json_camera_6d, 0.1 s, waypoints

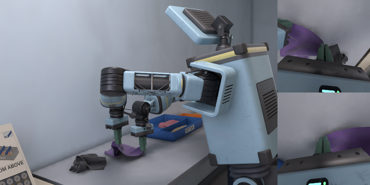R 22 283 1504, 5 99 14, -82 12 -56, 2. L -96 232 1399, 4 99 15, -62 14 -78, 2. Base. Camera 534, -5 -99 -14
{"right": {"position": [0.022, 0.283, 1.504], "rotation": [0.571, 0.088, -0.816, -0.820, 0.116, -0.561], "gripper": 0.002}, "left": {"position": [-0.096, 0.232, 1.399], "rotation": [0.787, 0.056, -0.614, -0.615, 0.144, -0.775], "gripper": 0.002}, "base": [0.000, 0.000, 0.000]}

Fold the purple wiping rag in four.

{"right": {"position": [0.027, 0.254, 1.507], "rotation": [0.620, 0.075, -0.781, -0.783, 0.123, -0.609], "gripper": 0.000}, "left": {"position": [-0.092, 0.217, 1.392], "rotation": [0.799, 0.049, -0.599, -0.599, 0.144, -0.787], "gripper": 0.000}, "base": [0.000, 0.000, 0.000]}
